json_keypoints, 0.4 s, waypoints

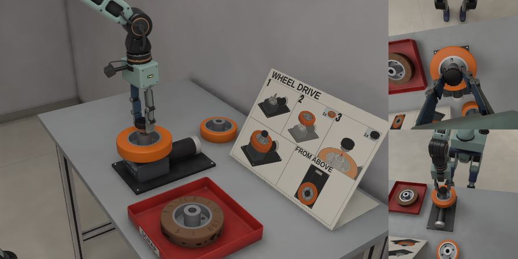R 561 -19 174, 1 0 -100, -27 96 0, 49. Base. Camera 237 -1091 779, 36 79 -49, 91 -41 0
{"arm": {"points": [559.2, -18.9, 294.2, 569.9, -52.1, 174.3, 551.6, 14.3, 174.1]}, "base": [0.0, 0.0, 0.000]}

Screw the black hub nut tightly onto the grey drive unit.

{"arm": {"points": [558.7, -18.2, 295.5, 586.1, -29.9, 175.7, 533.3, -7.1, 175.2]}}
